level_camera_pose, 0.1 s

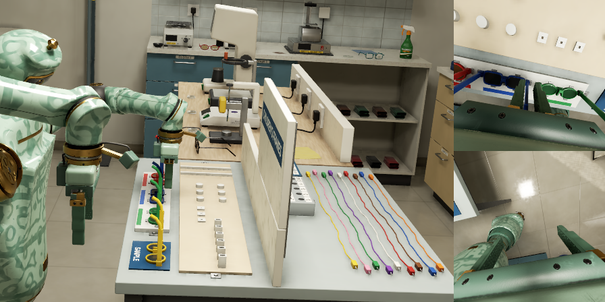R -226 523 1271, 0 100 0, 6 0 -100, 110. L -119 679 1993, 0 100 0, 5 0 -100, 18. Base. Camera 751, 2 28 96, 100 -6 0
R443631568500600500506500400110 L470670748500600500505500400018 B500500500

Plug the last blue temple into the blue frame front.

L477666749500600500505500400018
